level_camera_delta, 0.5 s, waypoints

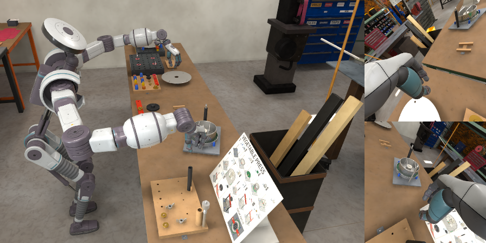R 83 908 1177, 1 100 0, 66 0 75, 34, tips 21 30 153, 30 85 154, 6 85 154. L -48 913 2261, 0 100 1, -89 0 45, 16, tips 21 -40 153, 30 -76 155, 6 -76 155. Base. Camera 1107, 1 54 84, 100 -3 0

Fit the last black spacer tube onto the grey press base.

R481522405500466501499t500500500i500500500m500500500 L500500500t500500500i500500500m500499499 B500500500
